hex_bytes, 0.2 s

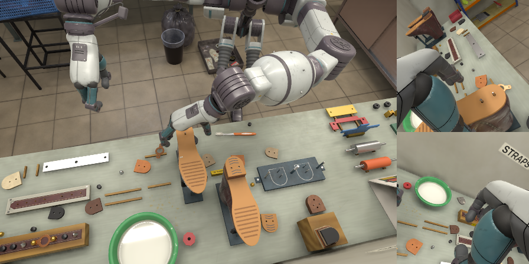R -252 534 425, 0 100 0, -7 0 -100, 30, tips 24 24 133, 24 93 135, 9 54 92. L -12 669 383, 2 100 0, 98 -1 20, 114, tips 22 9 153, 30 -122 156, 6 -128 155. Base. Camera 909, 3 86 51, 100 -3 0

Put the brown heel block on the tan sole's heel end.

800800800800800800C0E80080080080080080080080080077193778E8008008003398017A47FB7FE84C7F980085F800800800800
